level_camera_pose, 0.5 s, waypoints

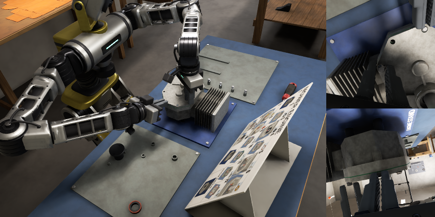R -48 642 713, 60 37 70, -76 0 65, 5. L 46 628 711, 0 100 0, -38 0 93, 16. Base. Camera 1577, -5 68 73, 100 7 0
R488661428560537570424500565005 L512657428500600500462500593016 B500500500

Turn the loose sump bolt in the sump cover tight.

R488661429560538571424500565007 L512657428500600500400500498016
